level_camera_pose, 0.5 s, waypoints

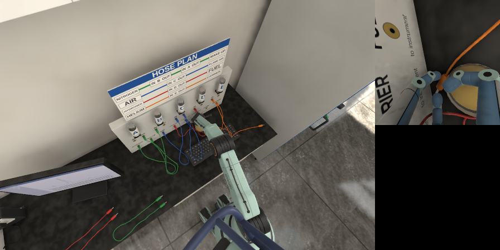R 108 1201 682, 11 87 49, -20 50 -85, 9, tips 0 0 147, 16 9 108, -17 9 108. Base. Camera 1216, 1 89 46, 100 -1 0
R527800420511587549480550415009t500500500i500500500m500500500 B500500500

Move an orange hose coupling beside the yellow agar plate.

R520800414511586549481550416010t500501499
